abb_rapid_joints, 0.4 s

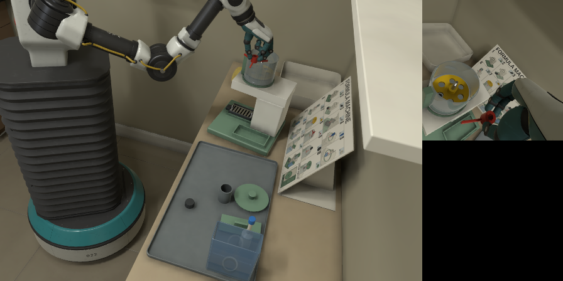R joints 62 4 88 -2 -110 8, 619 -270 1110, 1 3 -100, 98 -19 1, 14, tips 15 33 124, 24 62 125, 6 61 125, -10 43 56, -22 42 51. Torso joints 319. Base. Camera 158 -1181 1633, 27 69 -67, 96 -27 11
MoveAbsJ [62.4,3.8,87.9,-1.8,-109.8,7.6], vmax, fine, tool0;
g_MoveTo 14.2;
Set_thumb [14.9,32.7,124.0];
Set_index [23.5,62.4,125.1];
Set_middle [5.6,61.4,124.5];
Set_ring [-10.4,43.1,55.7];
Set_little [-22.0,41.6,51.1];
Set_torso [318.6];
Set_base [0.0,0.0,0.0];

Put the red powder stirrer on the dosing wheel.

MoveAbsJ [68.4,-5.8,70.3,-13.2,-98.8,12.3], vmax, fine, tool0;
g_MoveTo 0.3;
Set_thumb [16.8,45.2,120.1];
Set_index [22.1,54.3,122.4];
Set_middle [5.6,57.6,123.0];
Set_ring [-10.2,42.5,55.8];
Set_little [-21.3,40.8,51.3];
Set_base [-0.2,0.0,0.0];
